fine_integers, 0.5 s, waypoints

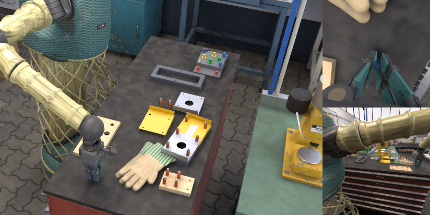R 753 -629 27, 0 0 -100, 33 -94 0, 11. Base. Camera 1540 -1368 1214, -44 65 -62, 79 61 7
75349,-62878,2653,-30968,-5263,64,1084,0,0,0

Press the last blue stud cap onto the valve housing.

75153,-61387,7084,-30981,-5264,57,0,0,0,4
